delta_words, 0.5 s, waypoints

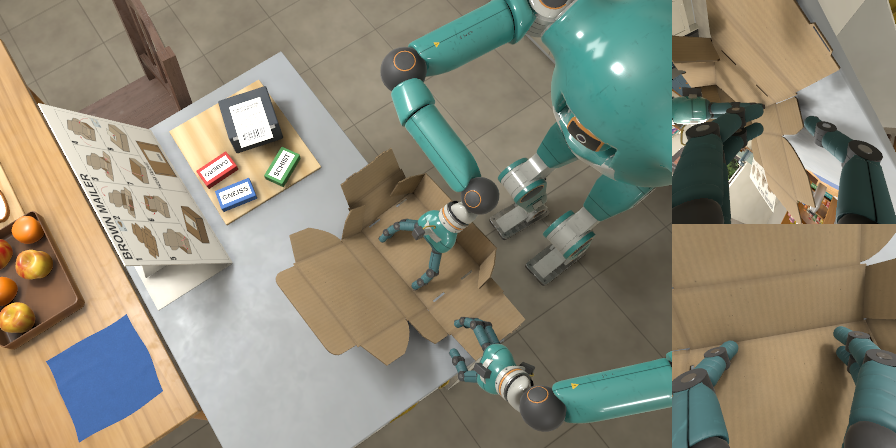R 44 1217 382, -63 71 -31, -48 -4 87, 109, tips 0 -61 146, 12 62 147, -12 67 145. L 149 1178 201, -44 67 59, -28 52 -80, 45, tips 0 32 145, 12 -31 147, -12 -31 146. Base. Camera 2018, -8 93 36, 100 8 0

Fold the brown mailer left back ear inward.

R down 15 away 1 tipaway 1 tipright 1 close 1t500498500i500499500m500494502 L left 17 down 13 near 3 tipaway 0 open 1t500500500i500500499m500500500 B500500500
